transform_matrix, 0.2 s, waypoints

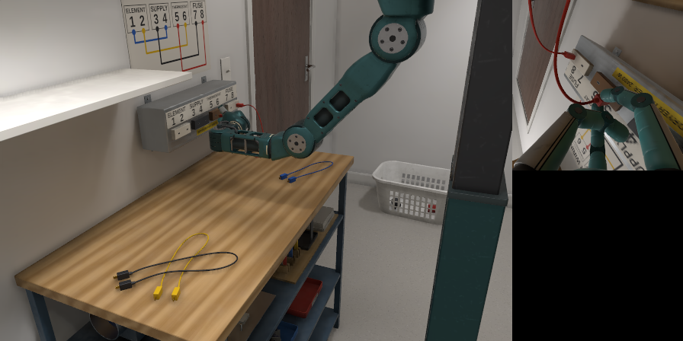R 661 -243 206, 66 -75 1, 75 66 0, 21, tips 0 30 106, 12 7 150, -11 6 149. Base. Camera -57 1010 603, 40 -83 -39, -90 -43 -4
matrix: 0.005 0.747 0.665 0.661 -0.003 0.665 -0.747 -0.243 -1.000 0.002 0.006 0.206; gripper: 0.021; thumb: 0.000 0.030 0.106; index: 0.012 0.007 0.150; middle: -0.011 0.006 0.149
base: 0.000 0.000 0.000

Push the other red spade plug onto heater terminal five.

matrix: 0.005 0.749 0.663 0.666 0.004 0.663 -0.749 -0.243 -1.000 0.006 0.000 0.206; gripper: 0.006; index: -0.004 -0.003 0.140; middle: 0.004 -0.002 0.138
base: 0.000 0.000 0.001
